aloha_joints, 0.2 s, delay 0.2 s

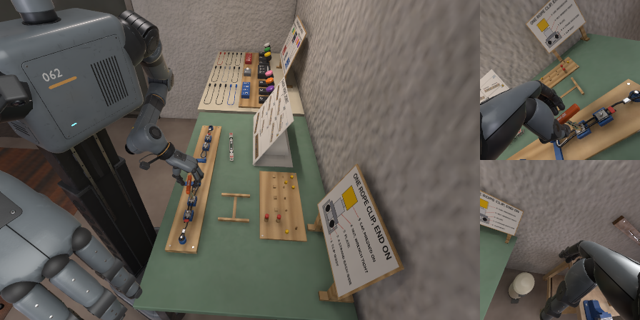R joints 26 51 8 138 55 -115 40, 477 -285 532, 0 0 -100, 100 0 0, 96, tips 17 -13 122, 29 106 123, 6 107 125, -18 107 121. L joints -26 40 -64 129 -44 -84 95, 241 128 139, 0 0 -100, -89 -45 0, 29, tips 16 -24 124, 26 -70 124, 6 -70 125, -13 -40 67. Torso joints 863. Base. Camera 671 -299 794, -34 65 -68, 88 47 2
[-0.462, 0.696, -1.123, 2.254, -0.775, -1.464, 1.659, 0.30, 0.016, -0.024, 0.124, 0.026, -0.070, 0.124, 0.006, -0.070, 0.125, -0.013, -0.040, 0.067, 0.461, 0.888, 0.132, 2.403, 0.961, -2.004, 0.701, 1.00, 0.017, -0.013, 0.122, 0.029, 0.106, 0.123, 0.006, 0.107, 0.125, -0.018, 0.107, 0.121, 0.863, 0.000, 0.000, 0.000]

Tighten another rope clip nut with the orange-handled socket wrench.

[-0.459, 0.683, -1.122, 2.240, -0.775, -1.471, 1.659, 0.30, 0.016, -0.024, 0.124, 0.026, -0.070, 0.125, 0.006, -0.069, 0.125, -0.013, -0.041, 0.066, 0.460, 0.888, 0.132, 2.402, 0.960, -2.003, 0.700, 1.00, 0.017, -0.013, 0.122, 0.029, 0.106, 0.124, 0.006, 0.107, 0.125, -0.018, 0.107, 0.121, 0.863, 0.000, 0.000, 0.000]
